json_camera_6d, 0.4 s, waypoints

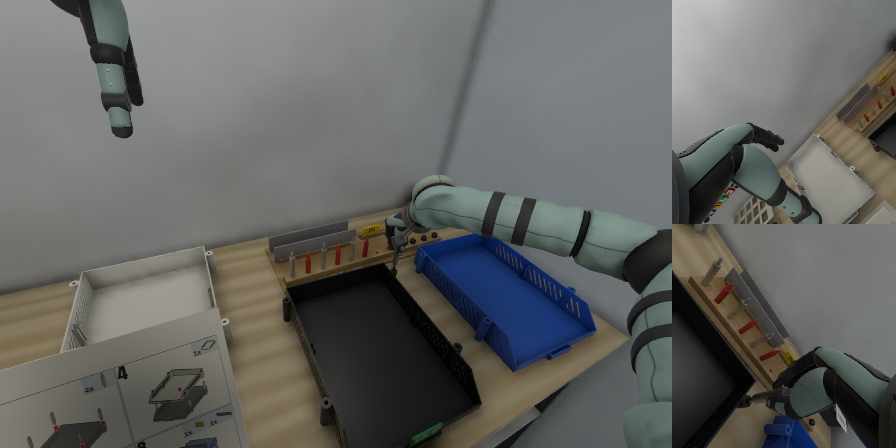R 139 54 686, 11 78 61, -40 -53 75, 6, tips 14 29 104, 18 49 105, 4 45 104. L -177 -98 254, -6 83 55, 44 52 -73, 81, tips 13 10 103, 18 -89 104, 3 -90 105. Base. Head -26 26. Camera 551, 6 -83 -56
{"right": {"position": [0.139, 0.054, 0.686], "rotation": [-0.908, 0.332, -0.254, -0.402, -0.528, 0.748], "gripper": 0.006, "thumb": [0.014, 0.029, 0.104], "index": [0.018, 0.049, 0.105], "middle": [0.004, 0.045, 0.104]}, "left": {"position": [-0.177, -0.098, 0.254], "rotation": [0.897, -0.196, 0.397, 0.438, 0.521, -0.733], "gripper": 0.081, "thumb": [0.013, 0.010, 0.103], "index": [0.018, -0.089, 0.104], "middle": [0.003, -0.090, 0.105]}, "base": [0.000, 0.000, 0.000], "head": [-0.457, 0.461]}

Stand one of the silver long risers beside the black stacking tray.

{"right": {"position": [0.140, 0.058, 0.689], "rotation": [-0.910, 0.321, -0.262, -0.402, -0.529, 0.747], "gripper": 0.000, "thumb": [0.012, 0.036, 0.102], "index": [0.018, 0.047, 0.105], "middle": [0.004, 0.039, 0.102]}, "left": {"position": [-0.177, -0.098, 0.254], "rotation": [0.897, -0.196, 0.396, 0.438, 0.521, -0.733], "gripper": 0.081, "thumb": [0.013, 0.010, 0.103], "index": [0.018, -0.089, 0.104], "middle": [0.003, -0.090, 0.105]}, "base": [0.000, 0.000, 0.000], "head": [-0.457, 0.461]}
